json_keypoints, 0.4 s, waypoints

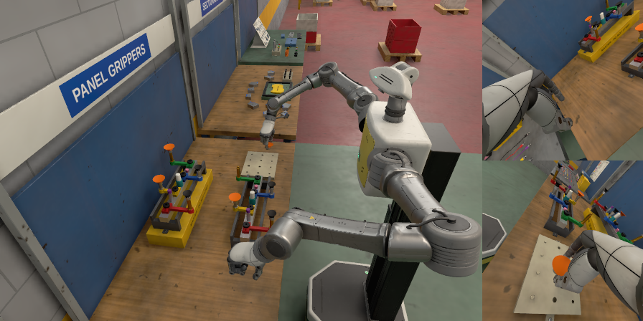R 556 -442 121, 1 0 -100, 29 96 0, 15, tips 15 28 133, 16 69 134, 7 49 68, -11 46 60. L 502 550 334, 0 0 -100, -98 20 0, 26, tips 14 -21 134, 16 -80 136, 7 -47 80, -11 -44 71. Base. Camera 372 1093 1134, 18 -79 -58, -98 -19 -5
{"right": {"points": [555.4, -441.7, 240.5, 551.0, -458.4, 120.5, 561.1, -424.9, 120.6], "thumb": [14.9, 27.6, 133.1], "index": [16.5, 68.8, 134.3], "middle": [7.2, 48.8, 67.6], "ring": [-11.1, 46.5, 60.1]}, "left": {"points": [502.2, 549.6, 453.7, 479.5, 554.5, 333.8, 524.7, 545.3, 333.7], "thumb": [13.8, -21.2, 133.9], "index": [16.4, -80.4, 135.6], "middle": [6.8, -46.8, 79.8], "ring": [-10.9, -43.7, 71.4]}, "base": [0.0, 0.0, 0.000]}

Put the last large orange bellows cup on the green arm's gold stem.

{"right": {"points": [600.6, -340.7, 289.6, 597.6, -351.9, 169.6, 603.9, -331.3, 169.5], "thumb": [13.6, 35.3, 131.3], "index": [17.4, 61.7, 132.6], "middle": [7.2, 48.4, 67.9], "ring": [-11.0, 45.1, 61.6]}, "left": {"points": [502.4, 549.9, 453.5, 479.6, 554.7, 333.6, 525.0, 545.4, 333.5], "thumb": [13.6, -20.8, 134.4], "index": [15.8, -80.1, 135.6], "middle": [6.8, -46.6, 79.8], "ring": [-10.9, -43.9, 71.0]}, "base": [-0.3, -0.2, 0.000]}
